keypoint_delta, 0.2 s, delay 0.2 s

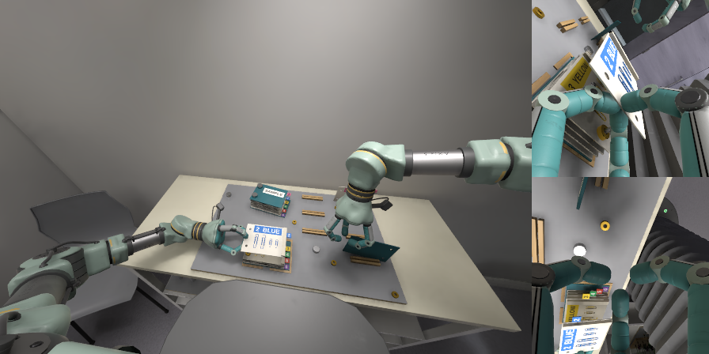R 223 469 257, -3 97 -24, -37 -24 -90, 22, tips 0 -19 132, 17 9 133, -16 9 132. L -57 536 301, 99 0 -15, -1 -100 -5, 0, tips 0 9 131, 6 -5 132, -5 -5 131. Base. Camera 628, 0 67 75, 100 0 0

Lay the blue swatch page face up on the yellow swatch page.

R503599470513499554501516547t500500500i500500500m499500500 L500507499501486501501512500t500483486i479514476m521514476 B500500500
